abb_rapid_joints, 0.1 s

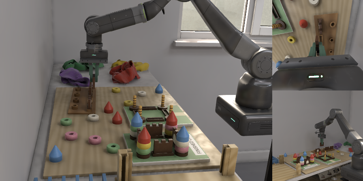R joints 7 58 50 0 72 -93, 716 -146 953, 0 0 -100, 100 -8 0, 10. Torso joints 483. Base. Camera 796 1190 1339, -18 -93 -31, -98 18 4
MoveAbsJ [7.0,57.8,49.8,0.1,72.1,-92.6], vmax, fine, tool0;
g_MoveTo 9.7;
Set_torso [482.7];
Set_base [0.0,0.0,0.0];

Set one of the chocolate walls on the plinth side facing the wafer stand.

MoveAbsJ [4.3,52.0,60.3,0.1,67.6,-90.9], vmax, fine, tool0;
g_MoveTo 8.7;
